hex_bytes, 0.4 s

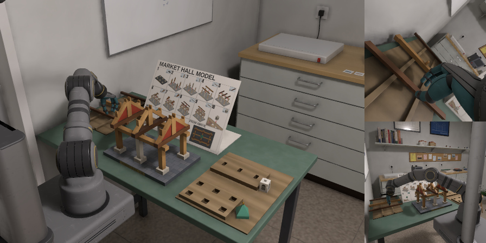R -334 756 1496, 0 100 0, 61 0 79, 23, tips 13 21 104, 18 57 105, 3 57 105. Base. Camera 803, 0 48 88, 100 0 0

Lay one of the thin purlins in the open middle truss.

7FA7FC8AC80B8077F2BB8800800800800800800800800800800800800
